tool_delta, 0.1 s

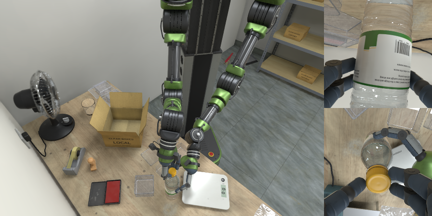R 36 782 394, 16 98 -8, 48 -1 88, 28, tips 0 -24 146, 12 21 146, -12 22 147. L 38 904 395, -69 47 -55, 63 0 -78, 56, tips 0 41 145, 12 -33 147, -12 -32 147. Camera 1867, 0 72 69, 100 1 0

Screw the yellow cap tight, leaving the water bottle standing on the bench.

R501501500512500561483t500510497i500495498m500494498 L499500499500500500485t500482497i500515497m500516496
